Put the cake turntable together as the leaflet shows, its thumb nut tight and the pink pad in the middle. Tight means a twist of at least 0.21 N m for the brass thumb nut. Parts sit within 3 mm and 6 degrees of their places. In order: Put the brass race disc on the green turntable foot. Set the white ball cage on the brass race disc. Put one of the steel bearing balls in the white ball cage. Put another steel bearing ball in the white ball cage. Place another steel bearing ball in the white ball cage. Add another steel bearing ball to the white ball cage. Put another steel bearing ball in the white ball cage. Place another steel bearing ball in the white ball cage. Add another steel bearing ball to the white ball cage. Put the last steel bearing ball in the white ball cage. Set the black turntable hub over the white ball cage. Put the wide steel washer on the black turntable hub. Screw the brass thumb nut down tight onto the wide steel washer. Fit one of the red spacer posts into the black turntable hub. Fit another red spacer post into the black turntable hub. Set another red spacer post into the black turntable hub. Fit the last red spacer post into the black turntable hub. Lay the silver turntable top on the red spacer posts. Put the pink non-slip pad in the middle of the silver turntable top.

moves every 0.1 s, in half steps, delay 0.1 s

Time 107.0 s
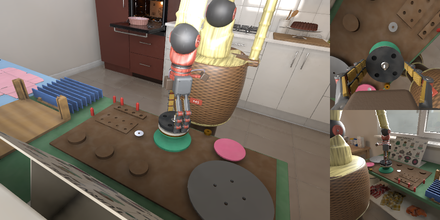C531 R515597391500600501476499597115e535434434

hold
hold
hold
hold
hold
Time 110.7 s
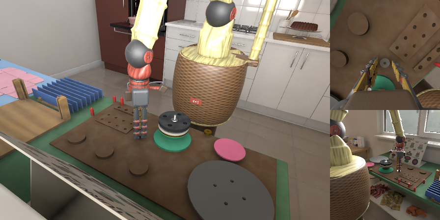C531 R483612392501600500477500597045e513448430

hold
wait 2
R501498503500500500483
hold
hold
R502496501
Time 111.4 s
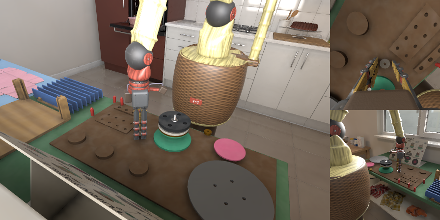C531 R483612392501600500477500597045e513449430

hold
hold
hold
hold
R501490503
R501478503
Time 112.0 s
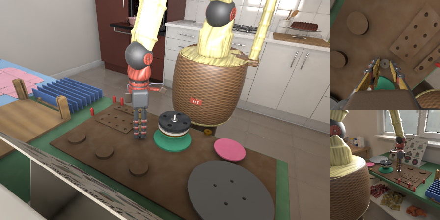C531 R483612392501600500477500597032e513449430

R504456502
R509430500
R522410501
R541398500
R566404499
